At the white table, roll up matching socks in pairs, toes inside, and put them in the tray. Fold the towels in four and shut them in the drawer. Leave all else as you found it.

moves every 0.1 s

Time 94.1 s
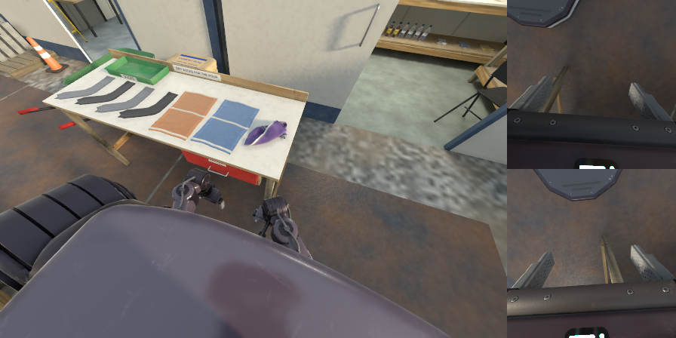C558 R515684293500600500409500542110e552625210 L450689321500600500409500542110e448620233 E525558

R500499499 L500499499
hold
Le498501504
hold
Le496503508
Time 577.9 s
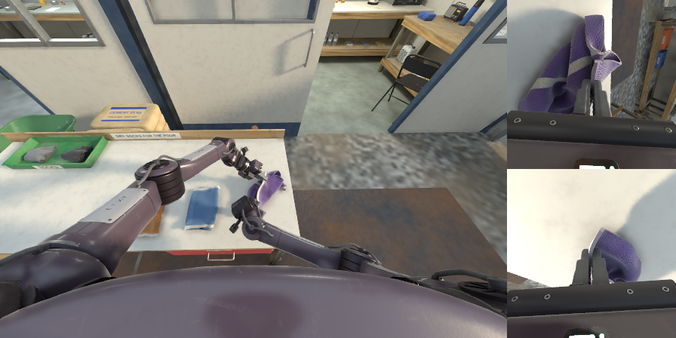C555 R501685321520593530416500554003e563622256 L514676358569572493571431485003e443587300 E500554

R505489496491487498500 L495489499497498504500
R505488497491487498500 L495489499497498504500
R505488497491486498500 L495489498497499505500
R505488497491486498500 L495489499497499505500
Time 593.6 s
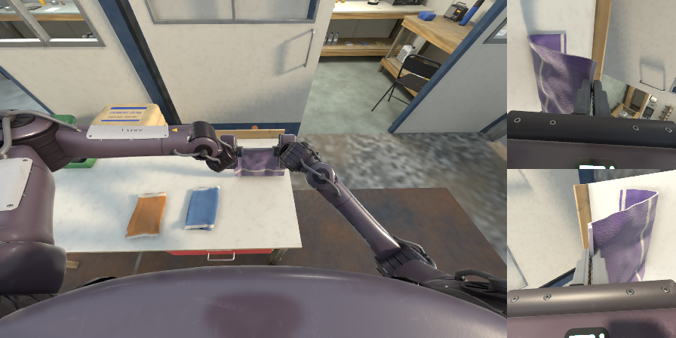C555 R525627363494565576499576435003e587614256 L481627363508565575500424565003e403553299 E500554

R500524475498501500500e514496489 L500523475498500501500e501511500
R500523475498501500500e516494492 L499523474497500500500e501511500
R500523476498500499500e516492495 L499522475e502510500
R499522477498500499500e513492496 L500522476498500501500
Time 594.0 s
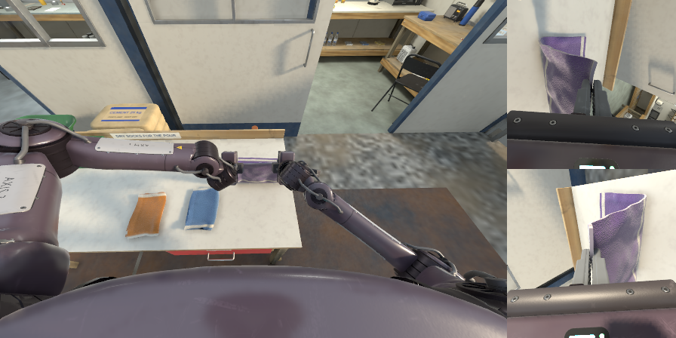C555 R525637352495567574499574433003e595611252 L480638352507568573501426568003e403557298 E500554

R499519479498500500500e510493498 L500519480498499501500
R500516483498500500500 L500516483
R500511488 L499511487499500500500
R499507492 L499506492
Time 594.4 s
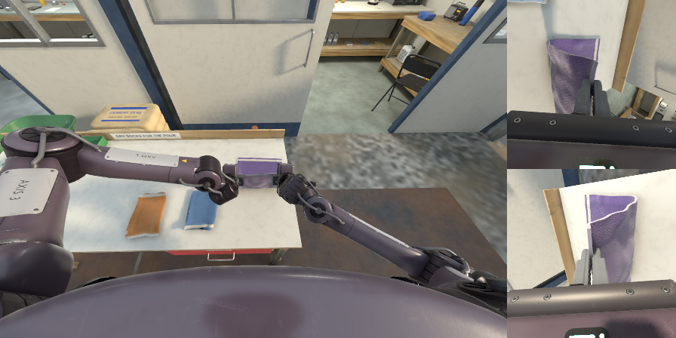C555 R524645345495569573499573431003e600608252 L480645345506569572501428569003e404561299 E500554

R499503495 L499502496
hold
R500499499
hold
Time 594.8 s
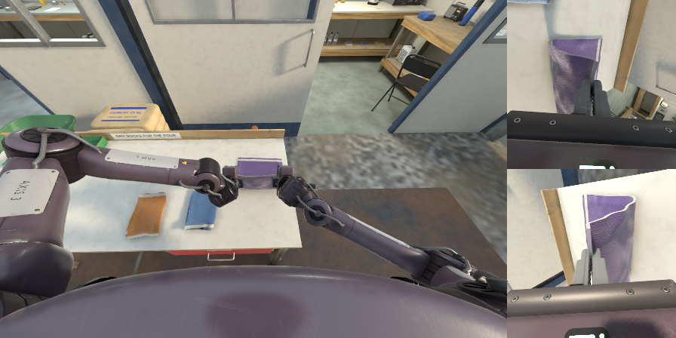C555 R525646344495569572499572431003e600607252 L480646344506569572501428570003e404561298 E500554

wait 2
R499499498 L499499500
R498499498 L500500501
L500500501
hold
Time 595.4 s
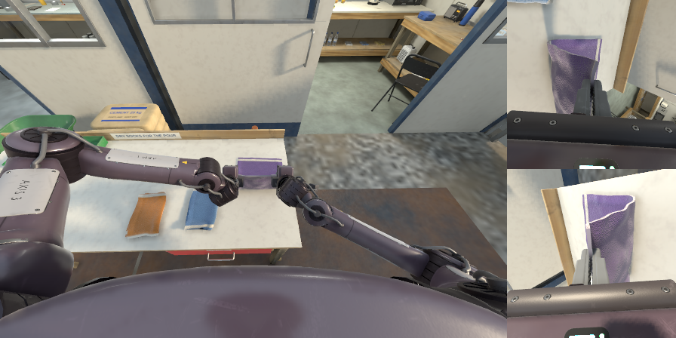C555 R524645344495569572499573431003e600607252 L480646345506569572501428570003e404561299 E500554

hold
hold
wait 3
R500499499499501500500
hold
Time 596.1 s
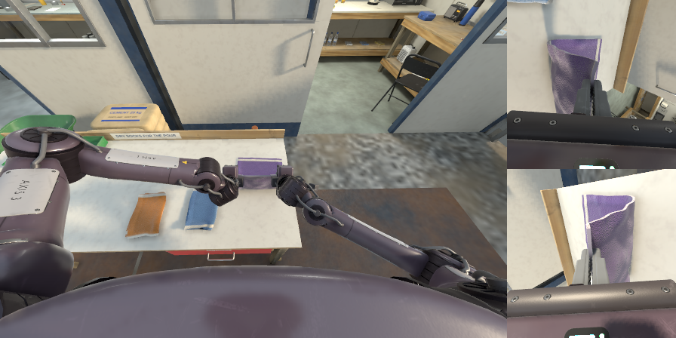C555 R524645344496569572499572431003e600608252 L480646345506569572501428570003e404561299 E500554

R500500499500500500500
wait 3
R499499498
hold
hold
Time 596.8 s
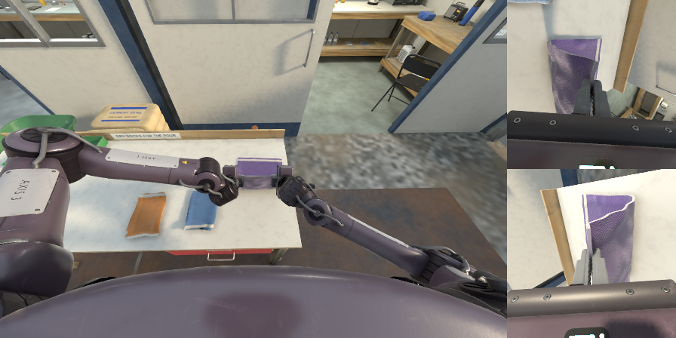C555 R524645344496569572499572431003e600607252 L480646345506569572501428570003e404561299 E500554

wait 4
R500502496 L499502496
R500506493499500500500 L499506493499500500500
R500512488498500499500 L500512488498499501500
R499518483498501499500 L500517483498499501500
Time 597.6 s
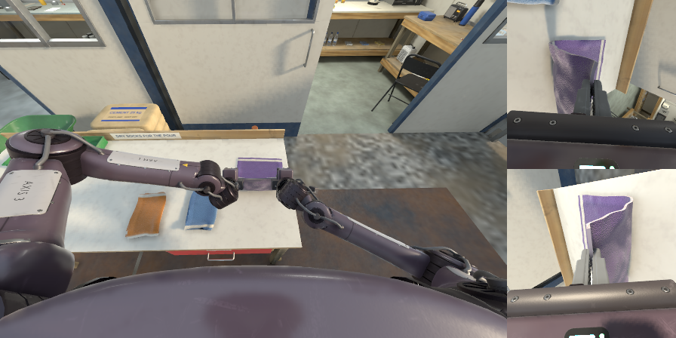C555 R524648342496570571499571430003e601607252 L480649342505570571501429571003e405563299 E500554

R499521480498501499500 L500521480498499500500
R500523478497501499500 L500523478498500500500
R499524477496500499500 L500524477497500501500e509509502
R498524477496500499500 L499523477497499501500e510510502
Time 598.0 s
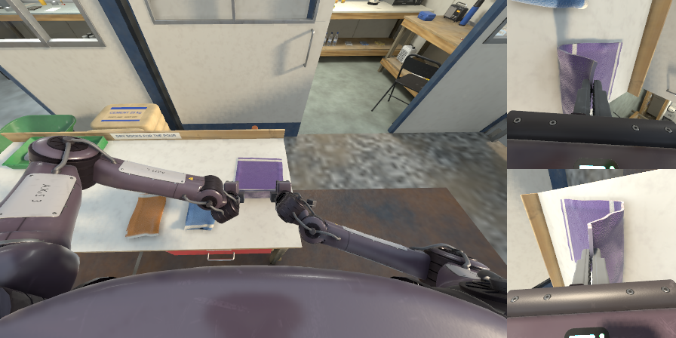C555 R524659333498573568499568427003e602605253 L480659333504573568501432573003e407568299 E500554

R499525477497501499500 L499524477497499501500
R499525477497501499500 L499524478497499501500
R499524477497501500500 L500524478497499501500
R499524476497501500500 L500524477497500500500
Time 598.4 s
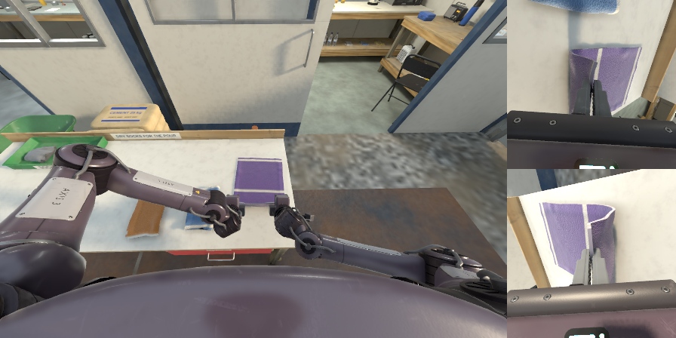C555 R524670324499576565499565424003e601606252 L480670324502576565501435576003e411574299 E500554

R499524476497500499500 L499524477498500500500
R500523478497500499500 L500523478498499501500
R499522479497500499500 L500521478497499501500
R499520479 L499519480
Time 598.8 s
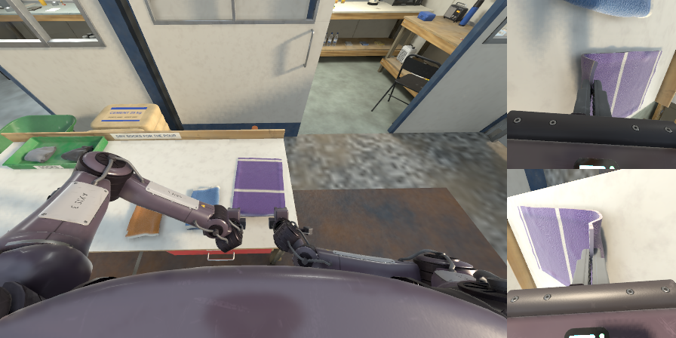C555 R524681314500579562499562421003e600608251 L480681315500578562500438578003e415580299 E500554

R499517481499501500500 L499517481
R499515483 L500515483
R500513484 L500513484
R499511486 L500511486499500500500
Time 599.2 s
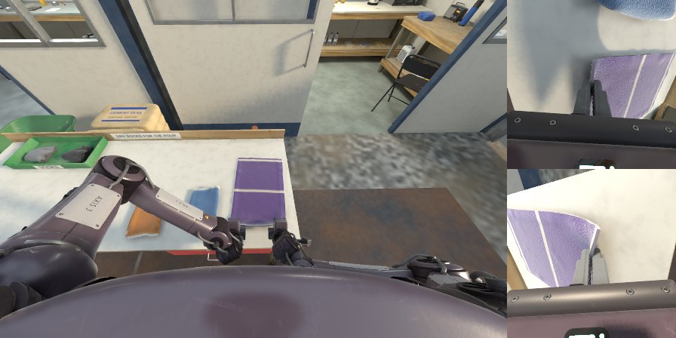C555 R524688307501579561499561421003e598610249 L480688307501579562500438579003e420583299 E500554

R500508490 L500508491
R500504493 L499505494
hold
R499500498
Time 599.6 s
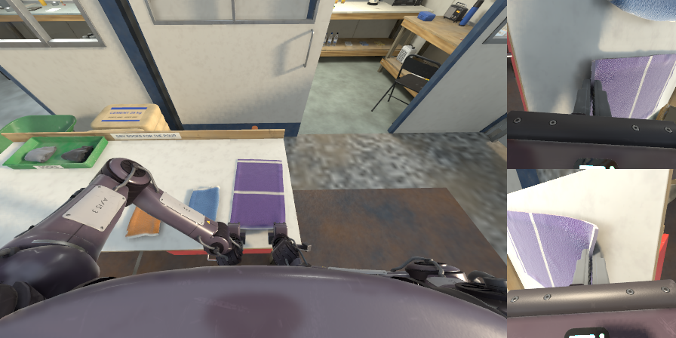C555 R524690304501579561499561421003e597611248 L480690305500579561500439579003e422585299 E500554

hold
hold
R500500496 L500500495
R500500492 L500500492
R500499488500499500500 L500500488
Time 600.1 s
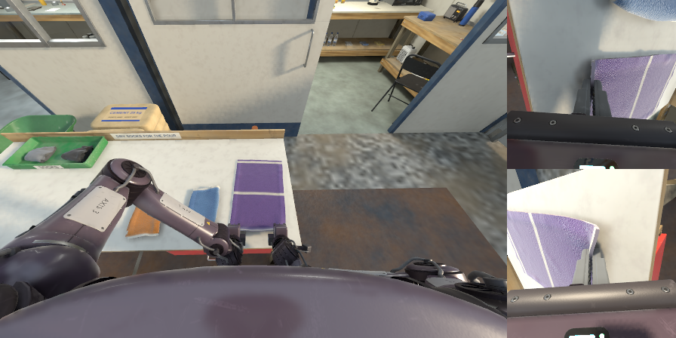C555 R524690303501579561499561421003e597611247 L480690303500579561501439579003e422585299 E500554

R500499486 L500499486501500500500
R501500487 L500499487
R500500491500500499500 L500500491
R499500495 L499500495
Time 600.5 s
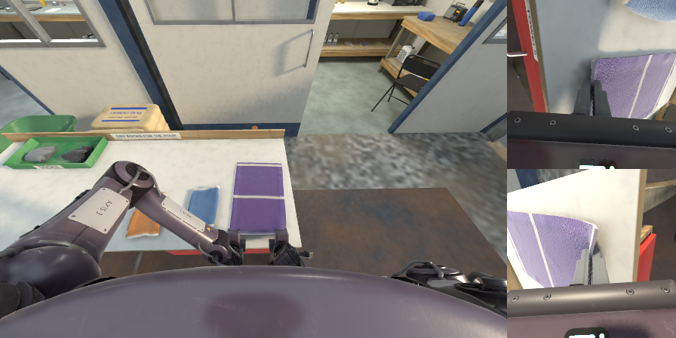C555 R524690298500579561500561421003e597611247 L480690298500578562501438578003e423587298 E500554

hold
hold
R500499499
R500499499500500500519 L500500499500500500519
hold
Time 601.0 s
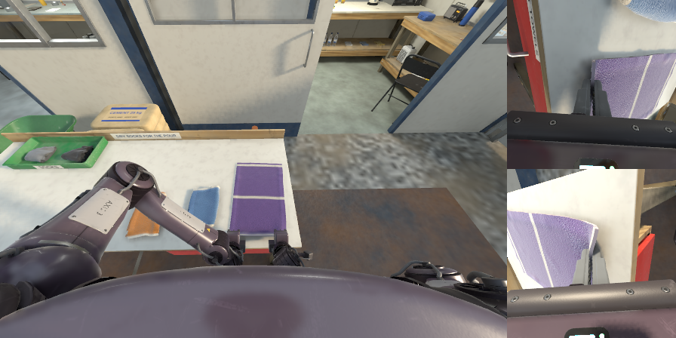C555 R524690298501579561500561421003e597612246 L480690298500579562501438579003e423587298 E500554

hold
hold
hold
hold
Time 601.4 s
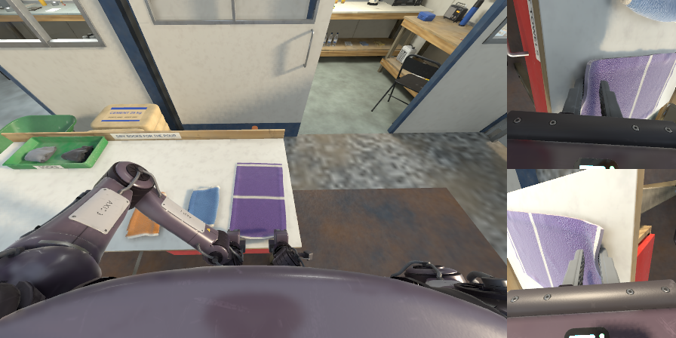C555 R524690298501579561500561421022e597612246 L480691298500579562501438579022e423587298 E500554

hold
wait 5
R500499496 L499499497
R500498493 L499498493
R499496489 L500496488
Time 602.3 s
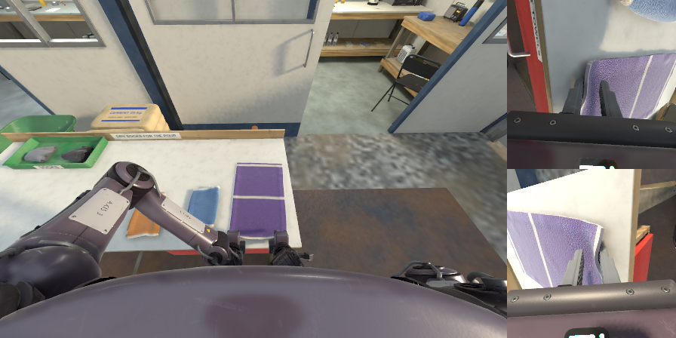C555 R524690296501579561500561421022e597612246 L480690297500579562501438579022e423587298 E500554

R499494486500500501500 L500494486499500500500
R499490488498500501500 L500489489498500500500
R500485493496500500500 L499484493496500500500
R500481502493500500500 L500481502493500500500
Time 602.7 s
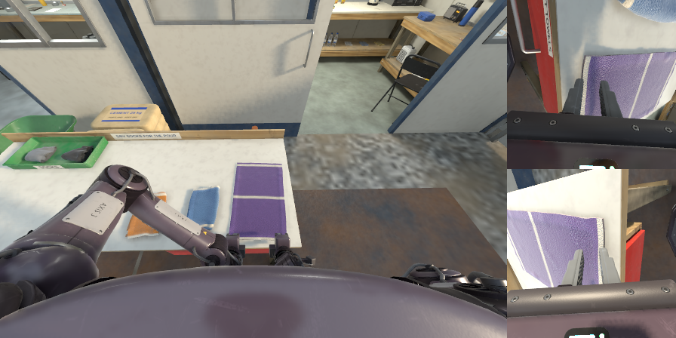C555 R524686292500581559499559419022e598611245 L480686292500581559501441581022e418588296 E500554

R500480510491500500500 L500481511491500500500e461504478
R501485518491500500500e511493491 L499485519491500500500e468507477
R502491523492500500500e504501476 L498491523492500500500e478508480
R505494523492500500500e495508467 L498495525493500500500e487508484
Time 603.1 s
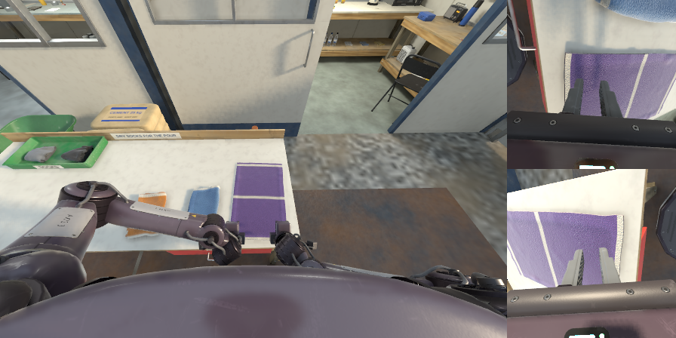C555 R524679300500588548499548412022e603608241 L480679300500588547501453588022e404590286 E500554

R505495524492500500500e482515464 L499496526493500500500e495505492
R505497526493500500500e468522466 L499497526492501500500
R506498529492500500500e453527472 L498498529491501500500
R508497534490501500500e438530484 L498497534490500500500
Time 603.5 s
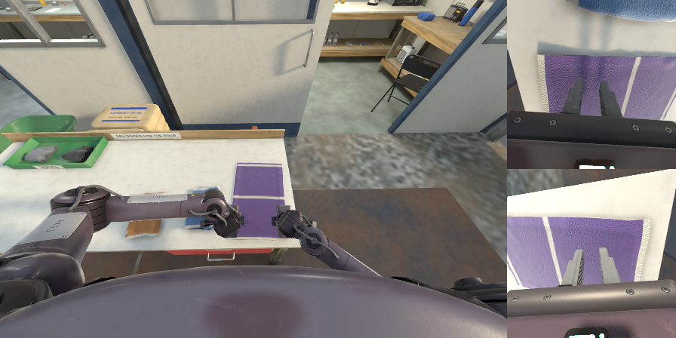C555 R526678312500593536499536407022e589617227 L479678312500593536502464593022e403591285 E500554

R509497538489501500500e431526501 L499496538489500500500
R508497539489500500500e435519520 L499497540489500500500
R507496539489500500500e445511535 L499497540489500500500
R507495538489501500500 L498496538489501501500
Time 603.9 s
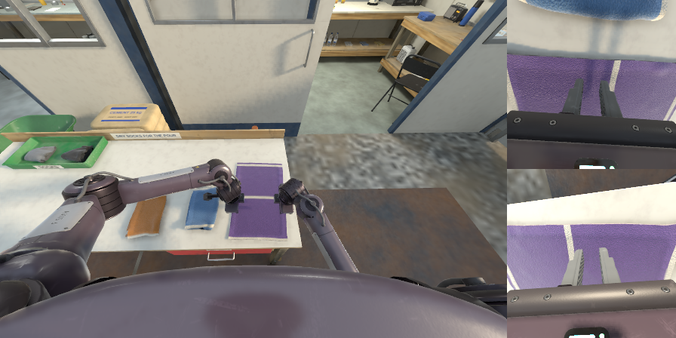C555 R530677328500598519498519402022e562626233 L478677329500598519502481598022e411588292 E500554

R507495537489501500500 L499495537489501501500
R507495535490500500500 L499496535489500500500
R505495529492500500500 L499496529491500500500
R503496520494500500500 L499497520494500500500
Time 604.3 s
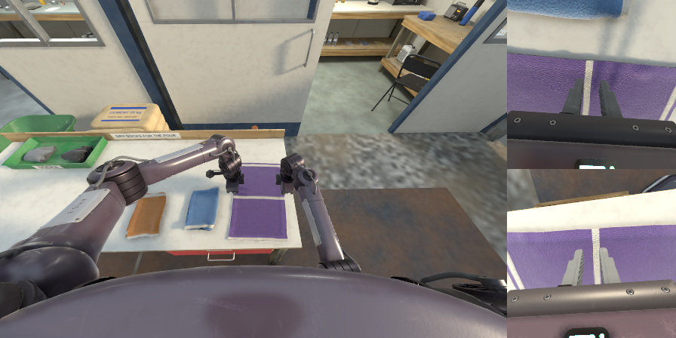C555 R533676343499600503498503400022e550623253 L478676344500600503503497600022e423585298 E500554

R502497511497500500500 L499497511
L499498503500500500500
L500498499
hold
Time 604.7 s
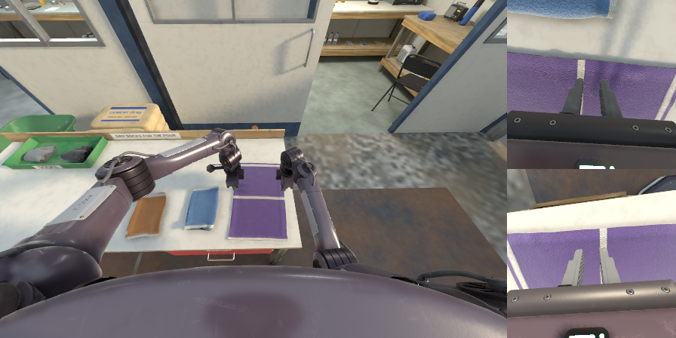C555 R533675346499600500498500400022e549622257 L478675348500600500503500600022e426584300 E500554

hold
hold
L500500499
R501499500 L500500499
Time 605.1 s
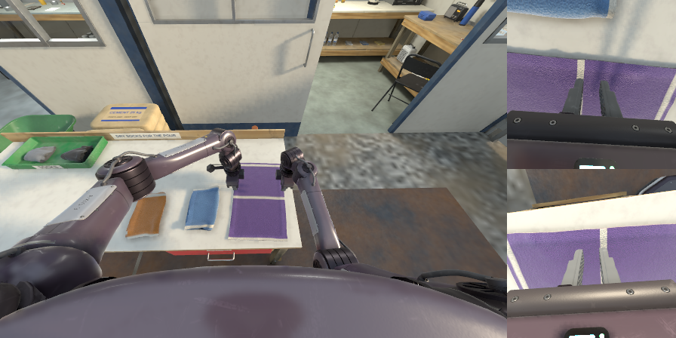C555 R533675346499600500498500400022e549622257 L478675348500600500503500600022e426584300 E500554

hold
R501500499
hold
hold
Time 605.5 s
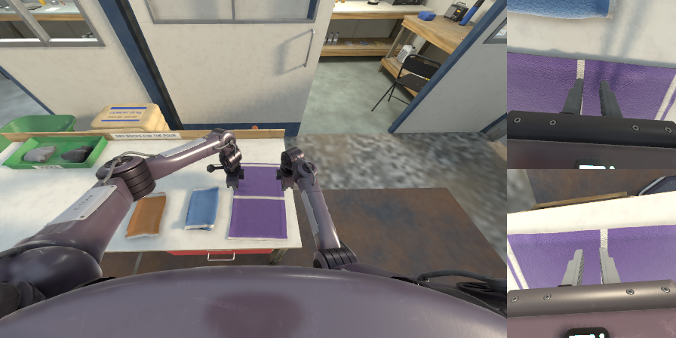C555 R534676346499600501498501400022e550622257 L478675348500600500503500600022e426584300 E500554

R500504497500501499522 L500505497500500500522
R499511495 L500512496500501500500
R499518492499501500500 L500518494
R500523491499502500500 L500522494500501501500
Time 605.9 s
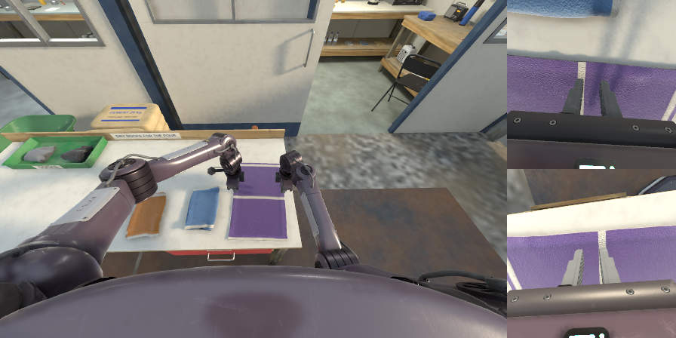C555 R533680345500600500497500400023e551622257 L478680347500600500504500600022e427586299 E500554

R500522493 L499522494499501501500
R499518495 L500518496
R499514497 L500514497
R500511498 L499511497
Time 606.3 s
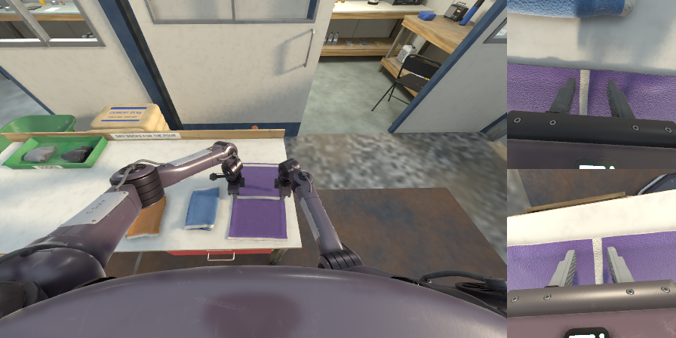C555 R533689343500600499495499400044e553623256 L477689345499600499505501600044e430589298 E500554

R500507499 L500508499
R500504499 L500505499
R500502499 L500502499
R500500499500501500500
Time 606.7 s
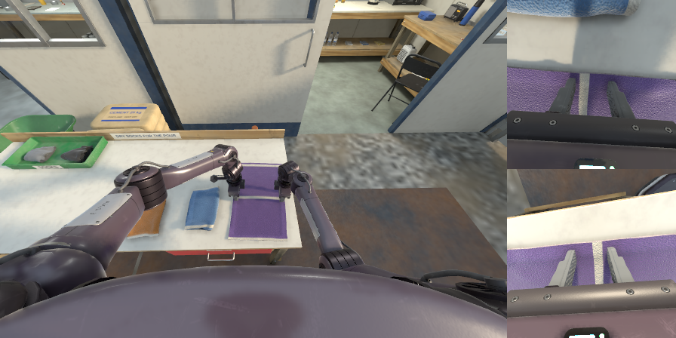C555 R533692343500600499495499400044e553622256 L478692345499600499505501600044e432590297 E500554

R500499499
hold
hold
hold
R500499498 L499498498
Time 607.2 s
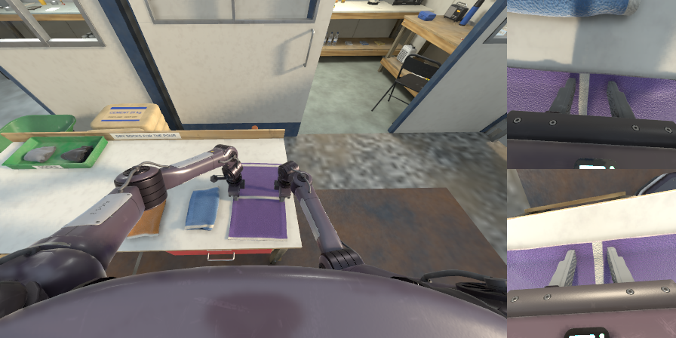C555 R533692343500600499494499400044e553622256 L478692345499600499505501600044e432590297 E500554

hold
R499499498
L500499498
R500499499
hold
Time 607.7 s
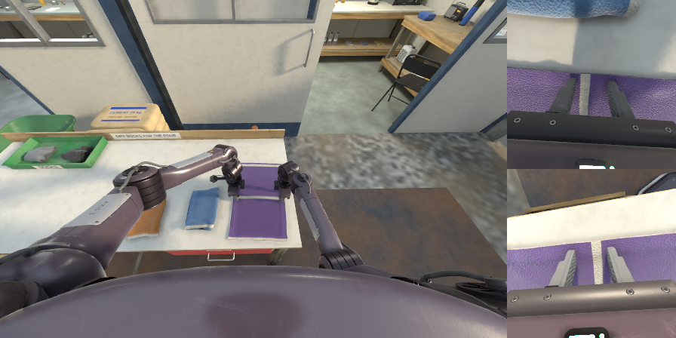C555 R533692342500600499494499400044e553623256 L477692345499600499505501600044e431590297 E500554

hold
R500501499 L500501499
L500502499
R500500499 L500503498
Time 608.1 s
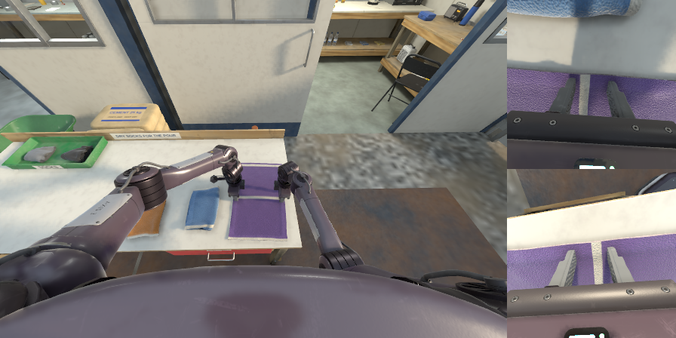C555 R533692342500600499494499400044e553622256 L477693345499600499505501600044e432590297 E500554

R500500499 L499503498
R500501499 L499502498
L499502498
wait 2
R500499499500500500486 L499502498500500500490
L499502498500500500490
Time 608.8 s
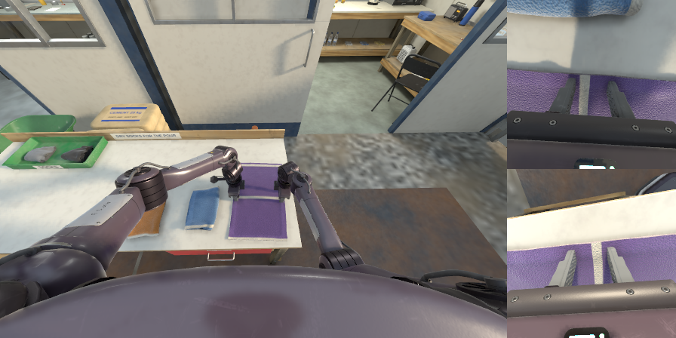C555 R533693343500600499494499400044e553622257 L477693345500600500505500600044e432591297 E500554

L499502498500500500490
hold
R500500499 L499502498500500500494
R500501499
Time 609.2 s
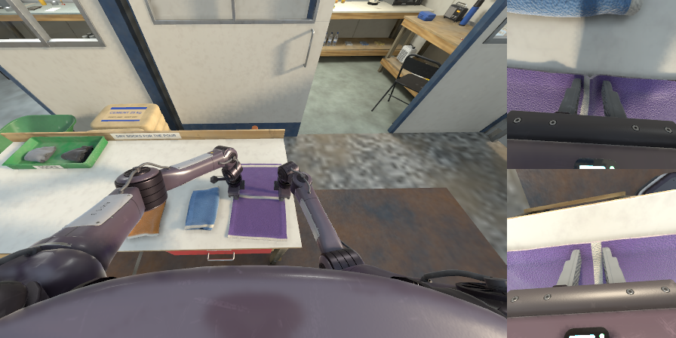C555 R533693343500600499494499400030e553622257 L477693346500600500505500600029e432591297 E500554

hold
R500500500
R500501499
R500501499 L499503498
R500501499
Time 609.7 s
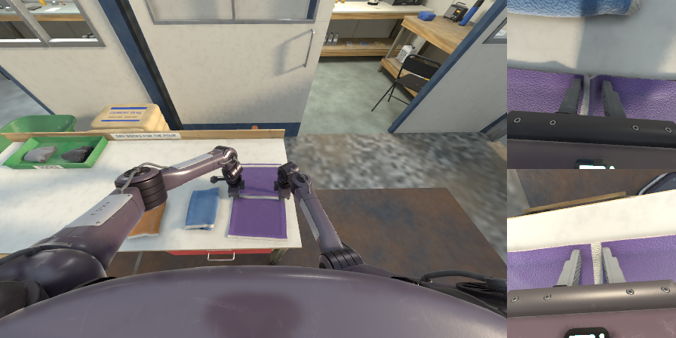C555 R533693343500600499494499400030e553622257 L478693346500600500505500600029e432591298 E500554

L499502498
R500501499
hold
R500501499
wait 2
R500501499500500500490 L499502498500500500490
R500501499500500500490
R500501499500500500490
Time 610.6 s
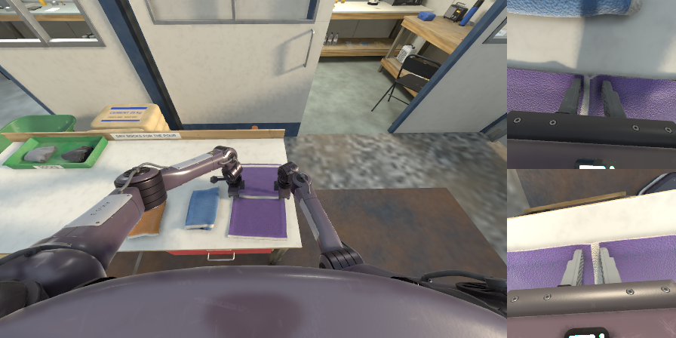C555 R533693343500600499494499400020e553622257 L478693346500600500505500600025e432591297 E500554

R500502499500500500494
L499503498500500501497
R500501499
L499502499
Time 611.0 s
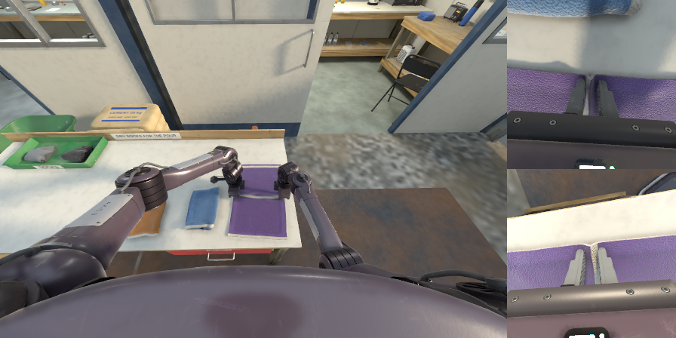C555 R533693343500600499494499400017e553622257 L478693346499600500505500600017e432591298 E500554

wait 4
R500502499
hold
hold
R500502499500500500491 L499502498500500500492
R500502499500500500491 L499502498500500500492
R500501498500500500491 L499503499500500500492
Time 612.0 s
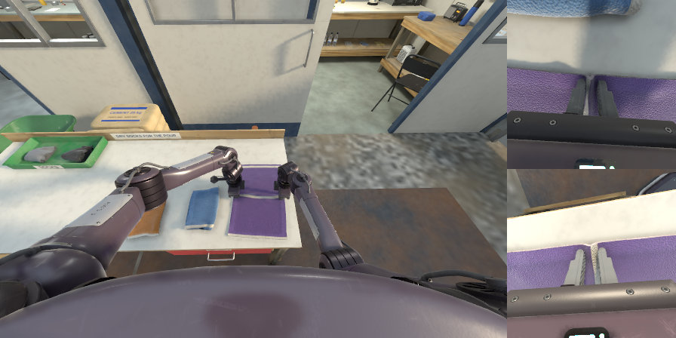C555 R533693343500600499494499400012e553622257 L478693346500600500505500600010e432591298 E500554

R500502498500500500494 L499503499500500500495
L499502499
hold
hold
hold
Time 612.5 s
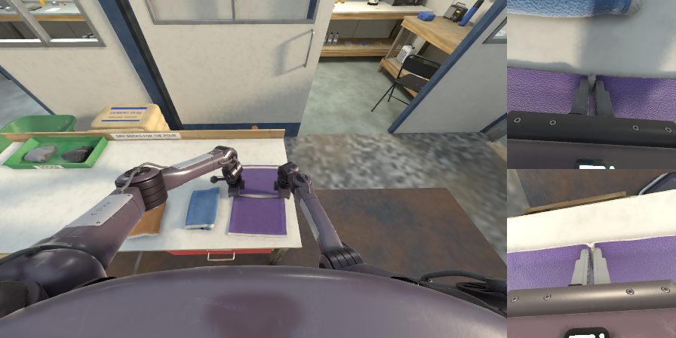C555 R533693343500600499494499400005e553622257 L478693346500600500505500600008e432591298 E500554

hold
hold
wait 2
L499503499500500500490
hold
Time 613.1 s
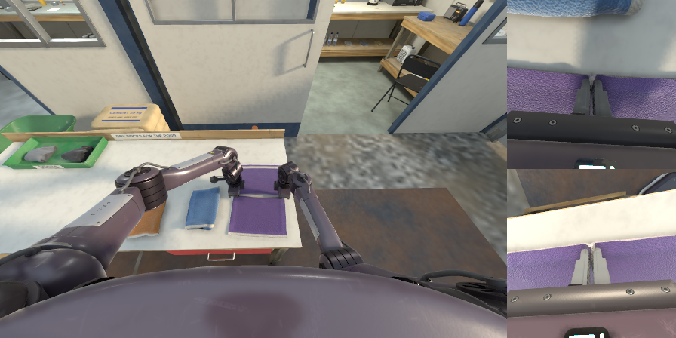C555 R533693343500600499494499400005e553622257 L478693346500600500505500600004e432591298 E500554

L499502499
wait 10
L499503499
hold
L499502499
hold
hold
hold
hold
hold
hold
hold
hold
L499503499
hold
L499502499
hold
hold
hold
hold
hold
L499503499
hold
L499502499
hold
hold
hold
hold
hold
L499503499
hold
hold
hold
R500499499 L499500499
R500496499 L499496499
R500490499 L499491500
